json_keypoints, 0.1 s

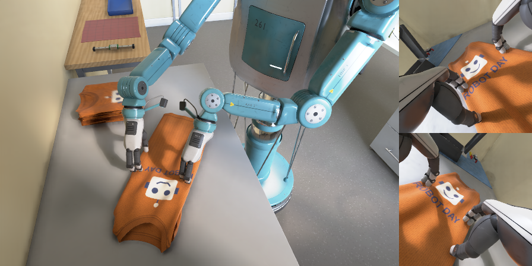R 609 -78 27, -5 6 -100, 79 62 0, 62, tips 15 8 124, 21 85 125, 4 85 125. L 523 55 28, 3 -6 -100, -88 -47 0, 62, tips 15 -8 125, 21 -85 125, 4 -85 126. Base. Camera 815 409 652, -48 -51 -72, -73 68 0
{"right": {"points": [614.4, -84.6, 146.7, 576.8, -103.1, 27.0, 641.1, -52.6, 26.9], "thumb": [14.8, 8.5, 124.1], "index": [21.1, 85.2, 125.3], "middle": [4.3, 85.4, 125.2]}, "left": {"points": [519.1, 61.7, 147.3, 486.5, 35.4, 27.6, 558.6, 74.1, 27.5], "thumb": [15.0, -8.2, 124.5], "index": [21.1, -85.3, 125.1], "middle": [4.2, -84.7, 125.6]}, "base": [0.0, 0.0, 0.000]}

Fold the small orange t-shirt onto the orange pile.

{"right": {"points": [613.7, -83.9, 142.7, 576.0, -102.5, 23.0, 640.5, -51.9, 22.9], "thumb": [14.8, 8.3, 124.1], "index": [21.1, 85.4, 125.3], "middle": [4.3, 85.6, 125.2]}, "left": {"points": [519.1, 61.7, 143.3, 486.4, 35.4, 23.6, 558.7, 74.1, 23.5], "thumb": [15.1, -8.0, 124.5], "index": [21.1, -85.5, 125.1], "middle": [4.3, -84.9, 125.6]}, "base": [0.0, 0.2, 0.000]}
